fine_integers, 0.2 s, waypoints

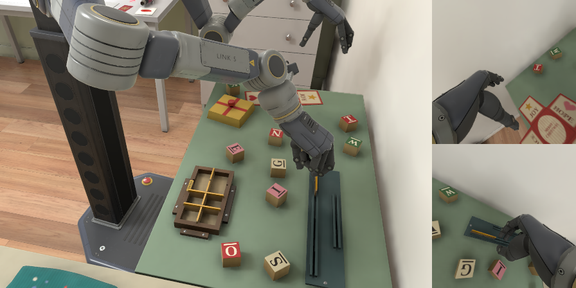R 589 -193 86, 0 0 -100, 99 -14 0, 17, tips 15 31 124, 24 62 125, 6 62 125, -10 41 66, -22 39 59. L 562 219 172, 0 0 -100, -100 0 0, 96, tips 15 12 123, 21 -106 124, 4 -106 125, -13 -107 122, -28 -104 102. Base. Camera 589 -789 626, -25 72 -65, 95 32 -1
58872,-19299,8601,23720,20579,6,1660,1497,3083,12434,2376,6240,12550,638,6246,12476,-1009,4056,6598,-2157,3854,5944,56160,21946,17246,22211,-22207,-34,9600,1504,1198,12309,2111,-10566,12424,401,-10619,12530,-1255,-10691,12154,-2815,-10436,10223,0,0,0

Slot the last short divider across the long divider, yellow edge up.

61483,-17765,6243,21314,23066,39,1685,1485,3103,12435,2378,6243,12492,636,6253,12474,-1011,4058,6616,-2110,3867,5910,56139,21904,17233,22211,-22209,-21,9600,1501,1198,12309,2112,-10565,12424,401,-10619,12530,-1257,-10691,12154,-2817,-10436,10223,30,27,-3
